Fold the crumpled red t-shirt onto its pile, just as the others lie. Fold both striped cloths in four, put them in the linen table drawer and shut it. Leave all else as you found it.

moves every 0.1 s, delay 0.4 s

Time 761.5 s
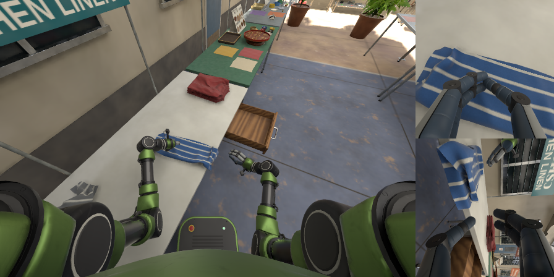C556 R537695353422509562493400506032t500475646i512523646m488524646e553659238 L444691375507577564599500490000t500505644i512496646m488496646e441658258 E500555

R500525499e500526501 Le499525506
R500526499e500528501 Lm500502499e499526507
R500528499e500528501 Le498527508
R500529499e500529501 Lt500498500e498527509
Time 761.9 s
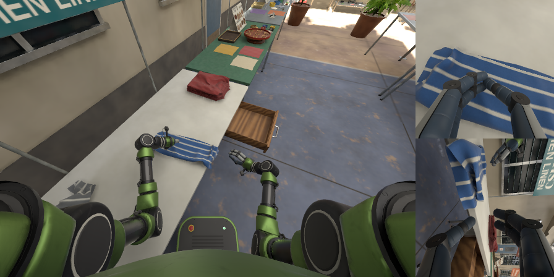C556 R537695353422509562493400506032t500475646i512523646m488524646e553659238 L444685375507577564599500490000t500505644i512496646m488496647e441657258 E500555

R500529499e500529501 Le498527509
R500529500e500529501 Le498527510
R500528500e500529501 Le498527510
R500527499e500529501 Le498526511
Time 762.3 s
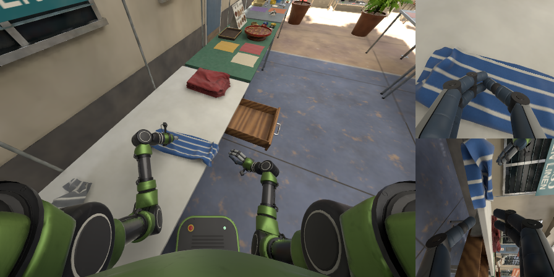C556 R537695353422509562493400506032t500475646i512523646m488524646e553658238 L444676375507577564599500490000t500505644i512496646m488497647e440657260 E500555

R500526499e500528500 Le498525512
R500524499e500526500 Le498523511
R500521499e500523501 L500500499e498521510
R500518499e500520501 Le498517509
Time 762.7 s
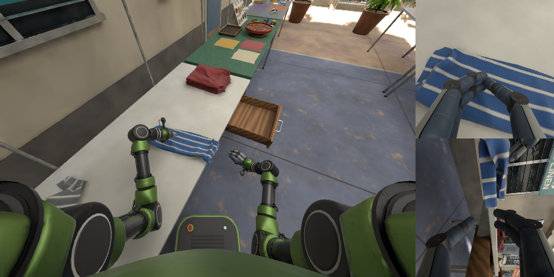C556 R537695353422509562493400506032t500475646i512523646m488524646e553658238 L444667375507577564599500490000t500504645i512496646m488496647e440656263 E500555

R500515499e500516501 Le498514507
R500512499e500513501 L500500499e499511506
R500509499e500509501 Le499508504
hold
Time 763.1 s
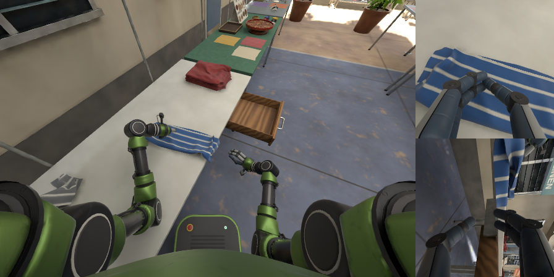C556 R537695353422509562493400506032t500475646i512523646m488524646e553659238 L444659375507577564599500490000t500504645i512496646m488496647e439656266 E500555

hold
hold
hold
hold
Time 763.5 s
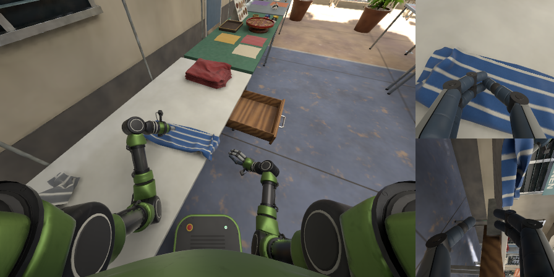C556 R537695353422509562493400506032t500475646i512523646m488524646e553659238 L444655375507577564599500490000t500504645i512496646m488496647e438656268 E500555

hold
R499500500501500501500
R499500500502499503500
R497500501504499507500
R496500502506499510500
R494500503508499513500
R493501503509499515500
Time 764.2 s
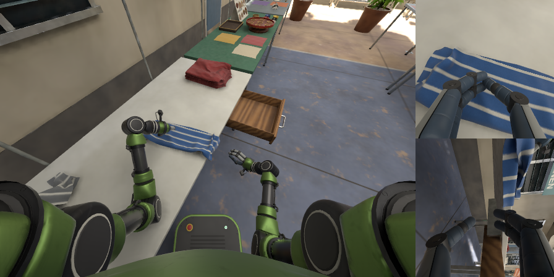C556 R537695353422508562494400505032t500475646i512523646m488524646e553659238 L444655375507577564599500490000t500504645i512496646m488496647e438656269 E500555

R493501503509499517500
R492501503510498518500
R492501503510499518500
R492501504510499518500
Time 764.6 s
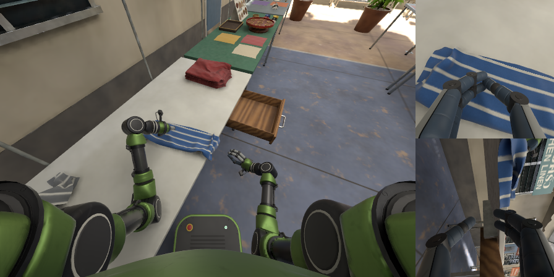C556 R535695353421496561505400499032t500475646i512523646m488524646e553660239 L444655375507577564599500490000t500504645i512496646m488496647e438656269 E500555

R492501504510499518500
R492501504510498518500
R492501504510498517500
R492501504510499517500
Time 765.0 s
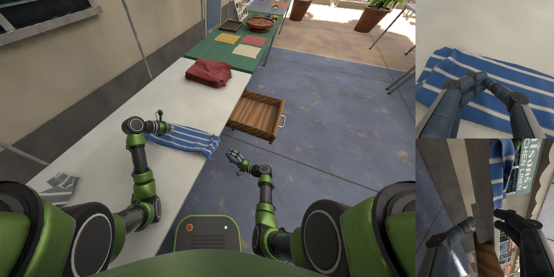C556 R532695355422474558524404489032t500475646i512523646m488524646e555660244 L444655375507577564599500490000t500504645i512496646m488496647e438656269 E500555

R492500504509499516500
R493500503508499514500
R495500502506499511500
R496500501504500508500
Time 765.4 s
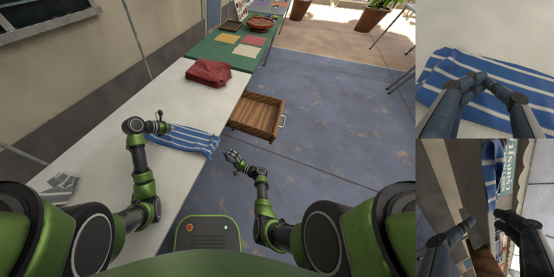C556 R530695356428453552542412479032t500475646i512523646m488524646e557659252 L444655375507577564599500490000t500504645i512496646m488496647e438656269 E500555

R498500500503500505500
hold
hold
hold
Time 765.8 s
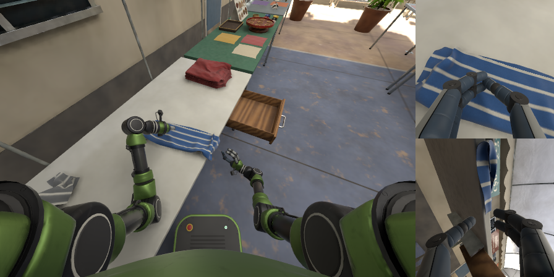C556 R528695357436439547555421473032t500475646i512523646m488524646e559658262 L444655375507577564599500490000t500504645i512496646m488496647e438656269 E500555

hold
hold
hold
hold
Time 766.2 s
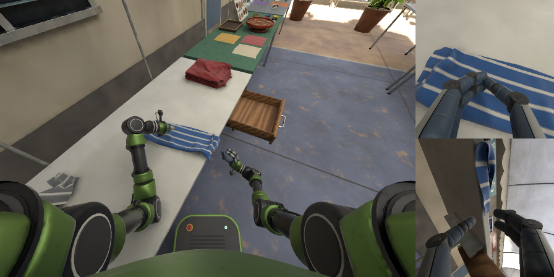C556 R528695357438436546558424471032t500475646i512523646m488524646e559657266 L444655375507577564599500490000t500504645i512496646m488496647e438656269 E500555

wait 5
R491495498
R481490498
R468483496
R461478495
R466478495
R477480497
R489482498
